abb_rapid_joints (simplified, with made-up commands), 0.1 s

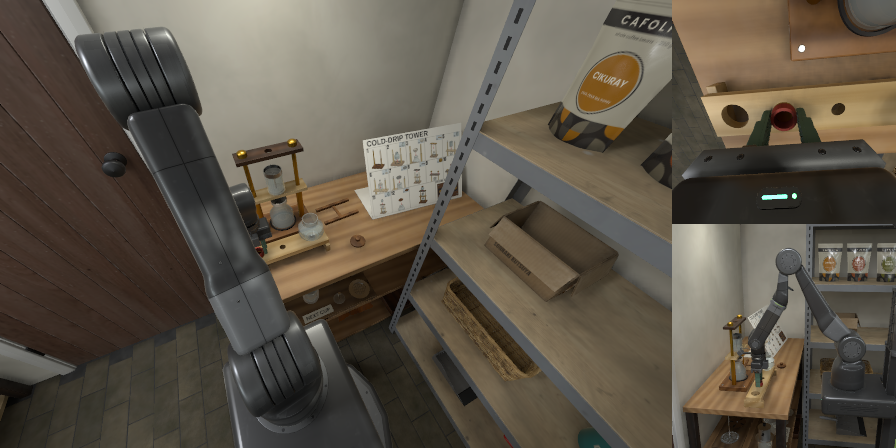R joints -6 43 106 0 30 6, 465 -24 787, 1 0 -100, -1 -100 0, 35. Torso joints 417. Base. Camera -96 -34 1458, 62 -29 -73, -43 -90 0
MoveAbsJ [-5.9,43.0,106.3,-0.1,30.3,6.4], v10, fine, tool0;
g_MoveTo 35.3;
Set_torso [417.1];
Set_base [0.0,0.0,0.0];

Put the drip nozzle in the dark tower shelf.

MoveAbsJ [-5.9,42.3,106.3,-0.1,31.0,6.4], v30, fine, tool0;
g_MoveTo 0.0;
Set_base [0.0,0.2,0.0];
